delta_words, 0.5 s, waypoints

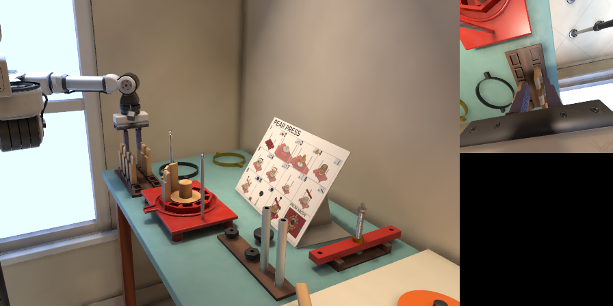R -335 425 1299, 0 100 1, -88 1 -48, 30. Base. Camera 1349, 1 32 95, 100 -2 0

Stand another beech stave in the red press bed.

R left 7 down 16 away 10 tipaway 0 B500500500
